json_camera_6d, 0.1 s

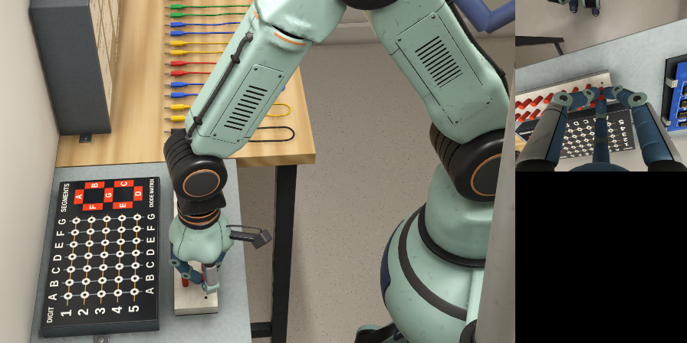R -81 165 1185, 0 70 72, -65 55 -53, 5, tips 0 -10 146, 9 5 146, -9 5 146. Base. Camera 1036, 1 -70 -72
{"arm": {"position": [-0.081, 0.165, 1.185], "rotation": [0.761, 0.465, -0.453, -0.649, 0.547, -0.529], "gripper": 0.005, "thumb": [0.000, -0.010, 0.146], "index": [0.009, 0.005, 0.146], "middle": [-0.009, 0.005, 0.146]}, "base": [0.000, 0.000, 0.000]}

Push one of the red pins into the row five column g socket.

{"arm": {"position": [-0.096, 0.141, 1.188], "rotation": [0.761, 0.464, -0.453, -0.649, 0.549, -0.527], "gripper": 0.005, "thumb": [0.000, 0.005, 0.137], "index": [-0.011, -0.007, 0.132], "middle": [0.011, -0.007, 0.132]}, "base": [0.000, 0.000, 0.000]}
